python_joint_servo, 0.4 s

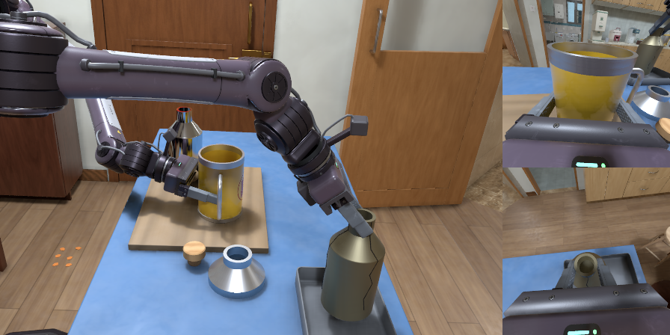R joints 99 44 -109 66 -46 -12 -57, 752 -363 216, 64 -13 -75, -20 -98 0, 39. L joints 42 30 -97 92 46 -32 -132, 574 -9 84, 92 -34 -21, -34 -94 0, 102. Torso joints 779. Base. Camera 450 -925 613, 18 87 -46, 98 -18 5
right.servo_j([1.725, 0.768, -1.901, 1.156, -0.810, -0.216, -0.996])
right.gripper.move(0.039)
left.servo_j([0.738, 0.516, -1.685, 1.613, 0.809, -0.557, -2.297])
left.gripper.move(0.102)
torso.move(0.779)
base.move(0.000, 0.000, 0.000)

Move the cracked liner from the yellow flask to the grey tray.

right.servo_j([1.677, 0.763, -1.907, 1.145, -0.759, -0.229, -1.001])
right.gripper.move(0.000)
left.servo_j([0.738, 0.516, -1.685, 1.613, 0.811, -0.557, -2.298])
left.gripper.move(0.092)
